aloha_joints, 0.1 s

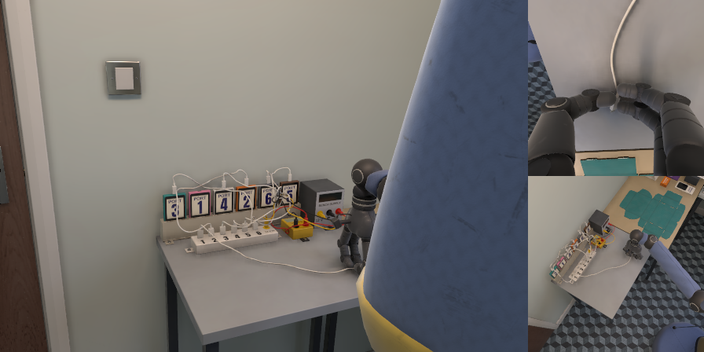R joints 12 1 43 90 -36 -103 21, 616 -572 6, -1 1 -100, 88 -47 -1, 0, tips 0 -12 158, 15 10 160, -15 12 161. Torso joints 937. Base. Camera 47 349 602, 67 -67 -31, -70 -72 4
[0.209, 0.017, 0.751, 1.577, -0.625, -1.789, 0.365, 0.00, 0.000, -0.012, 0.158, 0.015, 0.010, 0.160, -0.015, 0.012, 0.161, 0.937, 0.000, 0.000, 0.000]

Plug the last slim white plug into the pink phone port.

[0.207, 0.018, 0.751, 1.586, -0.629, -1.792, 0.359, 0.00, 0.000, -0.004, 0.154, 0.015, 0.004, 0.156, -0.015, 0.003, 0.156, 0.937, 0.000, 0.000, 0.000]
